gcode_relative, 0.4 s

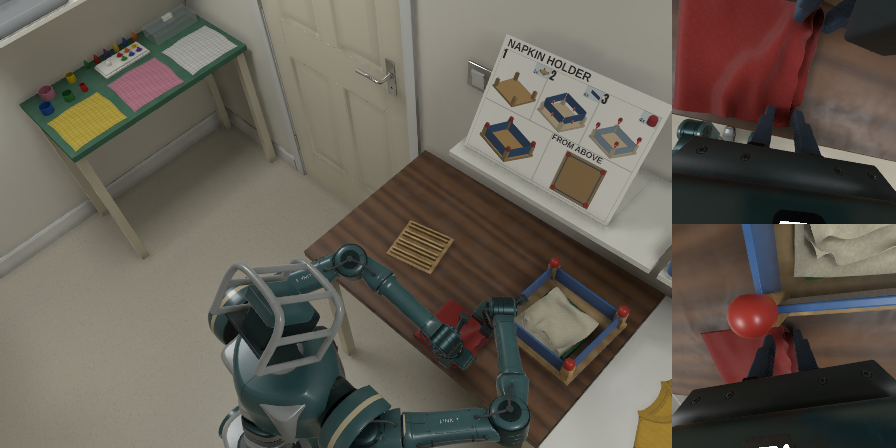R 537 -195 788, 11 21 -97, 6 -98 -20, 26. L 416 -189 787, 28 2 -96, 4 -100 -1, 26. Base. Camera -168 -658 2369, 33 53 -78, 73 -67 -14

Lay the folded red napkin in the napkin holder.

T1 G91 G1 X-0.3 Y-12.3 Z-0.2 A-2.1 B0.1 C-0.4 S26.2
T2 G91 G1 X-0.2 Y-11.4 Z0.4 A-2.5 B-0.3 C-0.8 S25.7
